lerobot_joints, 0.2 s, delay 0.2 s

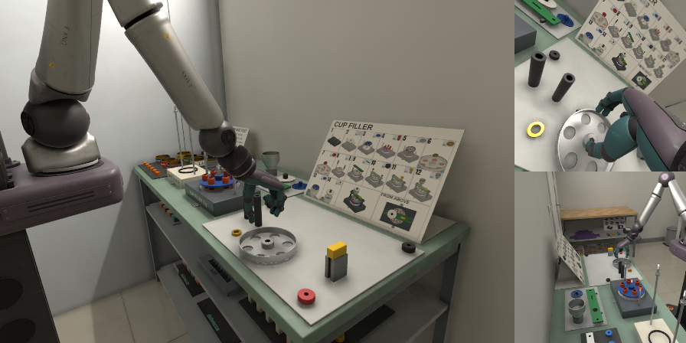R joints 74 42 28 120 -58 -9 13, 401 -267 86, 0 1 -100, 99 -17 0, 52, tips 15 13 124, 23 80 126, 7 81 125, -10 41 66, -22 39 60. Torso joints 686. Base. Camera -37 -737 382, 64 71 -28, 73 -68 -5
{"j1.pos": 74.0, "j2.pos": 41.9, "j3.pos": 28.4, "j4.pos": 120.0, "j5.pos": -58.3, "j6.pos": -9.2, "j7.pos": 13.0, "grip.pos": 54, "thumb_x.pos": 14.7, "thumb_y.pos": 13.3, "thumb_z.pos": 124.4, "index_x.pos": 23.4, "index_y.pos": 80.3, "index_z.pos": 125.5, "middle_x.pos": 6.7, "middle_y.pos": 80.8, "middle_z.pos": 125.3, "ring_x.pos": -10.0, "ring_y.pos": 40.6, "ring_z.pos": 66.4, "little_x.pos": -21.6, "little_y.pos": 38.7, "little_z.pos": 59.9, "t1.pos": 686.2, "forward.pos": 0.0, "left.pos": 0.0, "turn_left.pos": 0.0}

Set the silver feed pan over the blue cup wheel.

{"j1.pos": 74.2, "j2.pos": 48.3, "j3.pos": 23.9, "j4.pos": 116.6, "j5.pos": -59.6, "j6.pos": -12.7, "j7.pos": 9.3, "grip.pos": 55, "thumb_x.pos": 14.9, "thumb_y.pos": 12.5, "thumb_z.pos": 124.7, "index_x.pos": 23.4, "index_y.pos": 79.7, "index_z.pos": 125.2, "middle_x.pos": 6.7, "middle_y.pos": 80.8, "middle_z.pos": 125.3, "ring_x.pos": -10.1, "ring_y.pos": 40.7, "ring_z.pos": 66.5, "little_x.pos": -21.4, "little_y.pos": 38.6, "little_z.pos": 59.9, "t1.pos": 686.2, "forward.pos": 0.0, "left.pos": 0.0, "turn_left.pos": 0.0}
